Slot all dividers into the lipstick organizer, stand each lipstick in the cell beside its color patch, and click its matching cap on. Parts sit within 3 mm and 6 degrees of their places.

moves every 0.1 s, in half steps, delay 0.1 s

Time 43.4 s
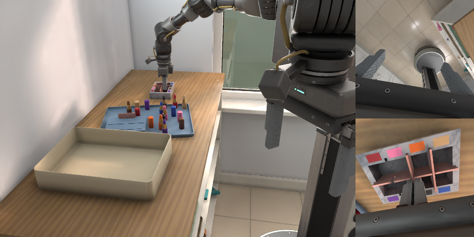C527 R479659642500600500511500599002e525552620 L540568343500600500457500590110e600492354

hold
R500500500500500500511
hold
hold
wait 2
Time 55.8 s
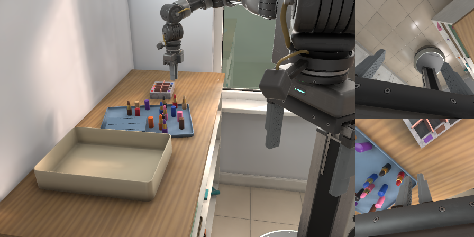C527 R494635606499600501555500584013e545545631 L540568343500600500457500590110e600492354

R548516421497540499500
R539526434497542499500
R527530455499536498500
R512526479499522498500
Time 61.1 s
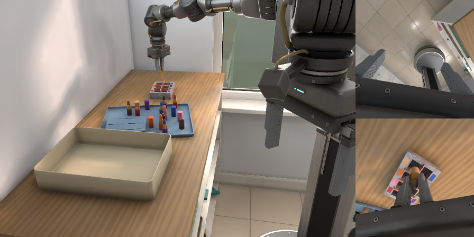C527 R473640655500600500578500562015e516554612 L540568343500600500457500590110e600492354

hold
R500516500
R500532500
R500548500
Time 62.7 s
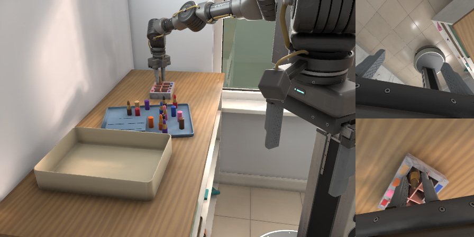C527 R473653655500600500578500562027e514564608 L540568343500600500457500590110e600492354

R500492500
R500480500
R500456500
R500432500
R504424485
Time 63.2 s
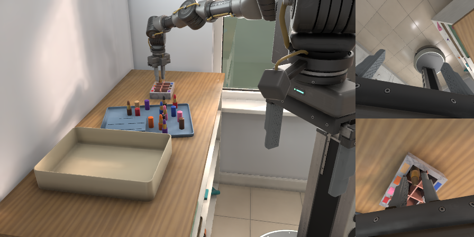C527 R472648655500600500578500562027e515558610 L539568343500600500457500590110e600492354

R507432454
R508448425
R507468405
R506486394
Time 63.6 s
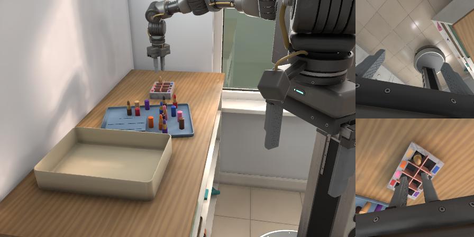C527 R474635643500600501578500562027e527546622 L540568343500600500457500590110e600492354

R505498388
R505502384
R506502386
R507500387
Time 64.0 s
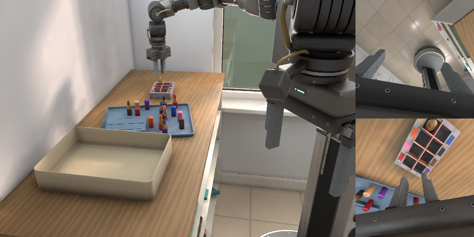C527 R474635623500600501578500562027e531545625 L539568343500600500457500590110e600492354

R508500389
R507502387
R508502389
R507502387
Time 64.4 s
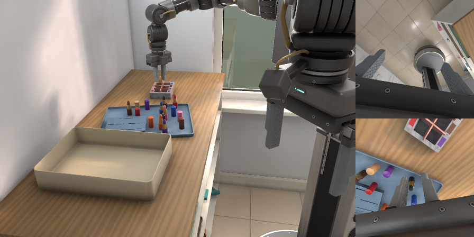C527 R476635602500600501578500562027e527546622 L540568343500600500457500590110e600492354

R506506390e460502473
R507514401
R504522422
R505530446
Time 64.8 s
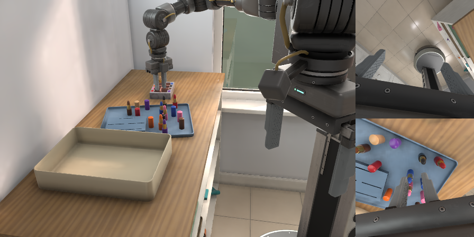C527 R477636581500600501578500562027e519547616 L540568343500600500457500590110e600492354

R503528474
R501520493498500501500
hold
hold
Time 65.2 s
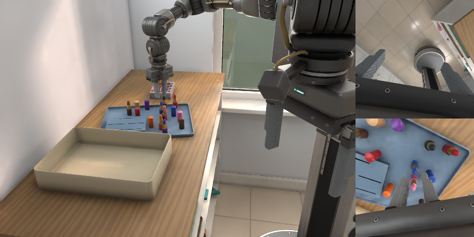C527 R477641576500600500578500562027e518548614 L539568343500600500457500590110e600492354

hold
hold
hold
hold
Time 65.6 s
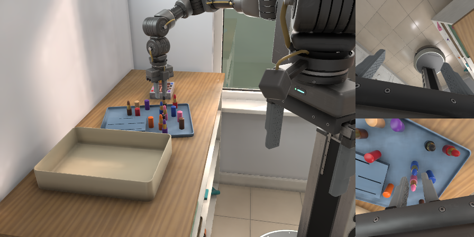C527 R477641576500600500578500562027e518548614 L540568343500600500457500590110e600492354

R500540500
R501576497
R502576499
R499544498
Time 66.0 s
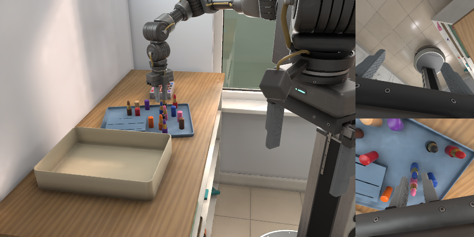C527 R478651576500600500578500562027e516552612 L540568343500600500457500590110e600492354

R500516500
hold
hold
hold
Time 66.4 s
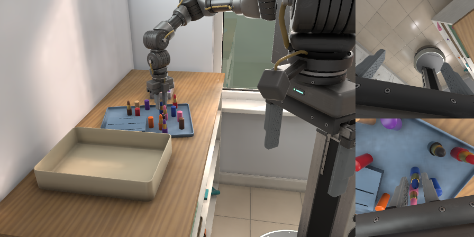C527 R478654576500600500578500562027e515553612 L540568343500600500457500590110e600492354

hold
R497500499500500500483
hold
hold
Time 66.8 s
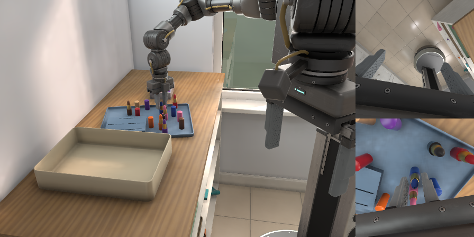C527 R477654576500600500578500562024e515553612 L539568343500600500457500590110e600492354

hold
hold
hold
R500492500500500500494
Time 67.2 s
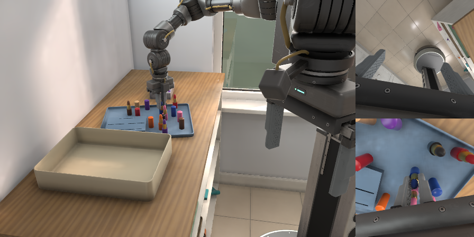C527 R477654576500600500578500562015e515553612 L540568343500600500457500590110e600492354

R500480500
R502458499
R502434499
R502414504
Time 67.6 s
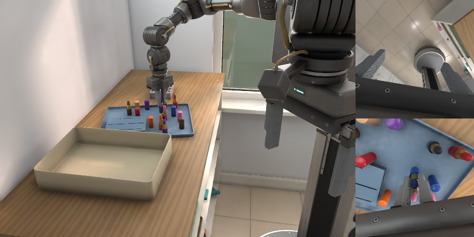C527 R477646576499600500578501562015e517550614 L539568343500600500457500590110e600492354

R501402511
R503414534
R505442569
R506474599
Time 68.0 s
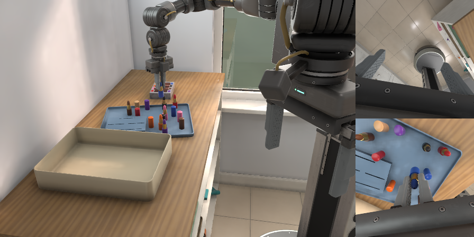C527 R478630582499600500578501562015e523545619 L540568343500600500457500590110e600492354

R504490612
R505498615
R506500613
R505500611
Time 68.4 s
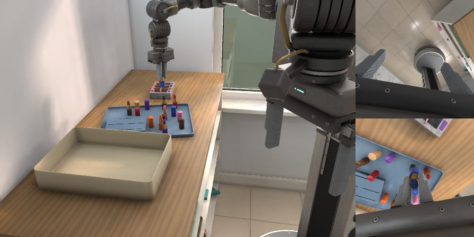C527 R479629605500600499578500562015e532544625 L540568343500600500457500590110e600492354

R505500611
R505500611
R506500613
R506500613
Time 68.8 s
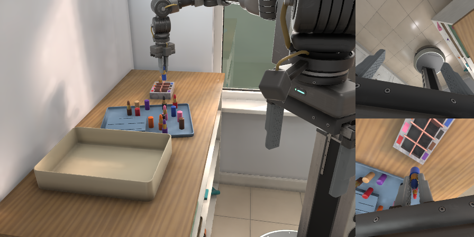C527 R480629626500600499578500562015e537543628 L540568343500600500457500590110e600492354

R506500613
R505508609
R505520605
R502534581
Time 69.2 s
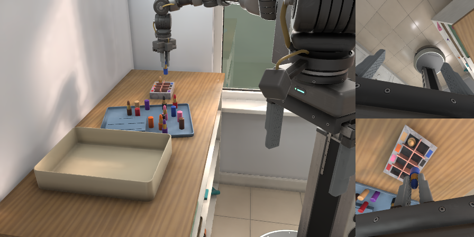C527 R481631648500600499578501562015e535544627 L540568343500600500457500590110e600492354

R500548545
R499550512
R500536500
R502518499
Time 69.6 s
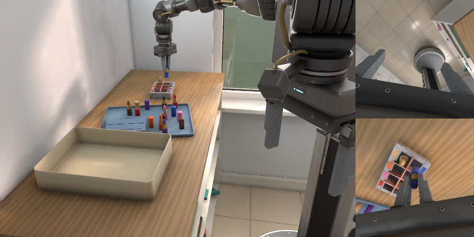C527 R481640654500600500578500562015e530548624 L539568343500600500457500590110e600492354

hold
R502502499
hold
hold
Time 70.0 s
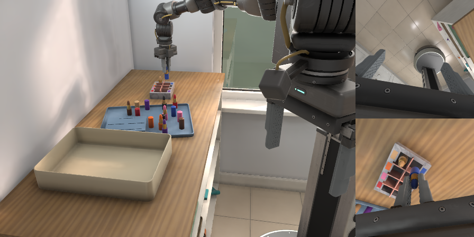C527 R481640654500600500578500562015e530548624 L540568343500600500457500590110e600492354

hold
R499514498
R499530498
R498548501
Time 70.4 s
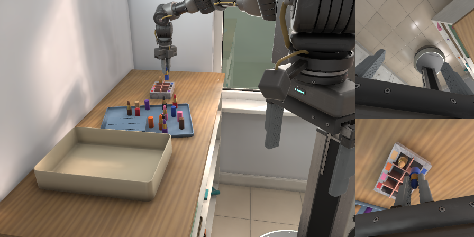C527 R481643654500600500578500562015e529549623 L540568343500600500457500590110e600492354

R498554501
R500548500
R500532500
R501516502
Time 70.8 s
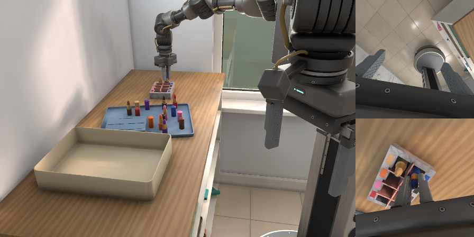C527 R481652654500600500578500562015e526554621 L539568343500600500457500590110e600492354

R502508499
hold
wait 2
R500500500500500500512
hold
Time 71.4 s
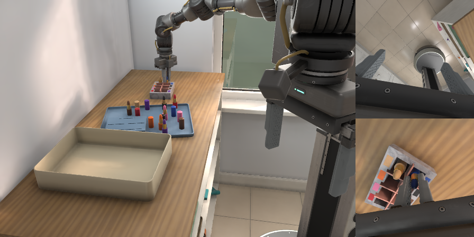C527 R481653654500600500578500562015e526554620 L539568343500600500457500590110e600492354

hold
hold
R500496500
R500486500
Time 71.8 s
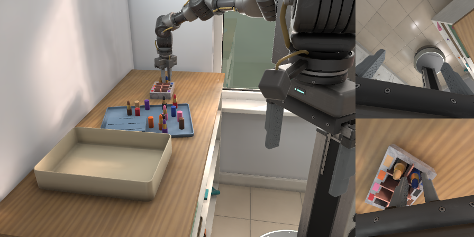C527 R481653654500600500578500562027e526554620 L540568343500600500457500590110e600492354

R500470500
R500444500
R502426495
R500424464
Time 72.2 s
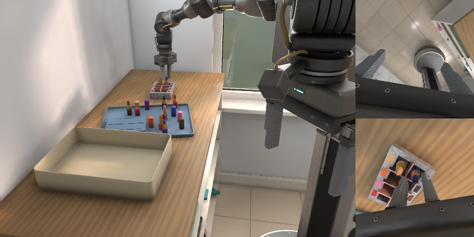C527 R481646654500600500578500562027e529549623 L539568343500600500457500590110e600492354

R499438429
R496460402
R496482388
R496496379
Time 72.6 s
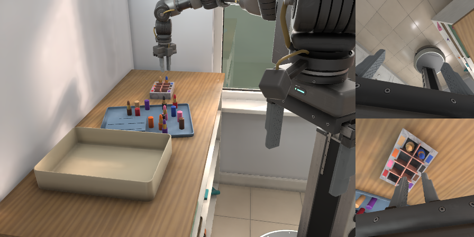C527 R480635640499600500578500562027e536544628 L540568343500600500457500590110e600492354

R497500377
R497500377
R496500379
R496500379
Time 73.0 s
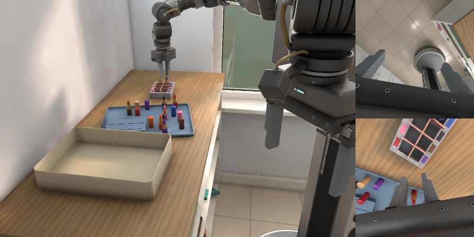C527 R480635616499600501578500562027e535544627 L540568343500600500457500590110e600492354

R496500379
R496500379
R496502379
R496500379e439510458
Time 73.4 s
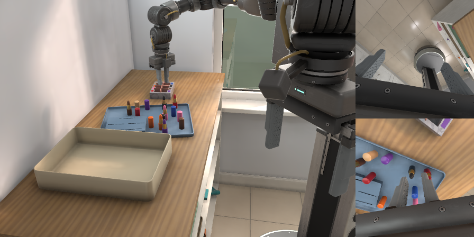C527 R479635592499600500578500562027e526547621 L540568343500600500457500590110e600492354

R496500379e438512450
R496498379e434514443
R499504380e434506439
R496504379e429494428
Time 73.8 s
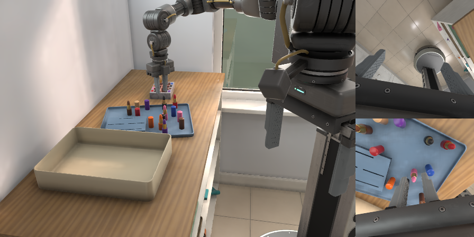C527 R479635568500600500578500562027e514549610 L540568343500600500457500590110e600492354

R496508384e431486423
R497518408e443488430
R499528434e460492446
R499528467
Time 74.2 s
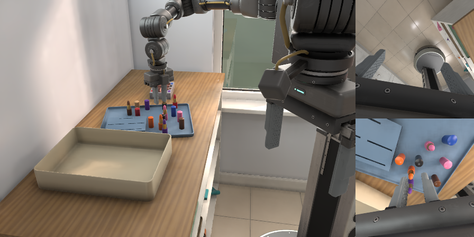C527 R478637547500600500578500562027e502547597 L539568343500600500457500590110e600492354

R501522488
R500512500
hold
hold
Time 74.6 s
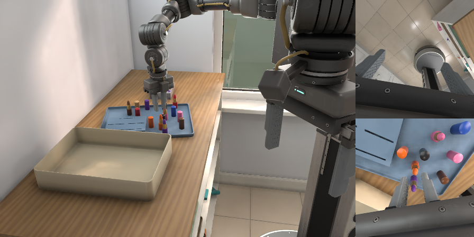C527 R478641545500600500578500562027e501548595 L540568343500600500457500590110e600492354

hold
hold
hold
R501540502
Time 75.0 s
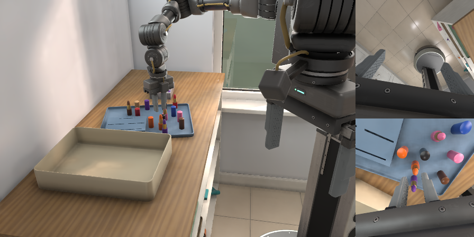C527 R478641544500600500578500562027e501548595 L540568343500600500457500590110e600492354

R503576501
R503576501
R499544498
hold
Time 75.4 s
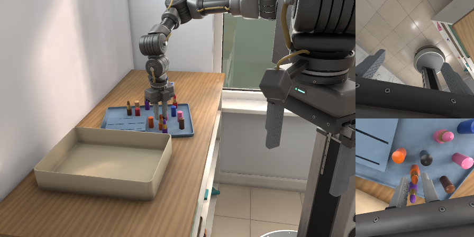C527 R478653544500600500578500562027e500554592 L539568343500600500457500590110e600492354

R503504501
hold
hold
hold
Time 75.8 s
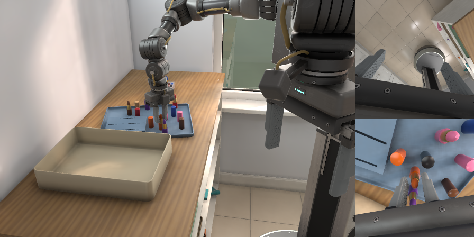C527 R478654544500600500578500562027e500555592 L540568343500600500457500590110e600492354

R498500501500500500483
hold
hold
hold
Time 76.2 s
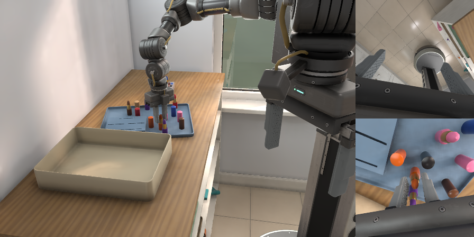C527 R478654544500600500578500562027e500554592 L539568343500600500457500590110e600492354

hold
hold
hold
hold
R500492500500500500494
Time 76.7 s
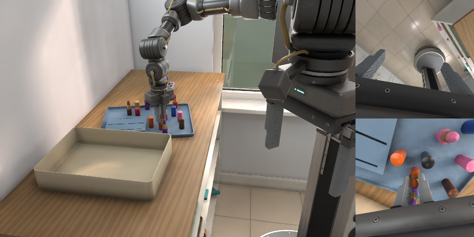C527 R478654544500600500578500562015e500554592 L540568343500600500457500590110e600492354

R500480500
R500458500
R502434499
R501414502
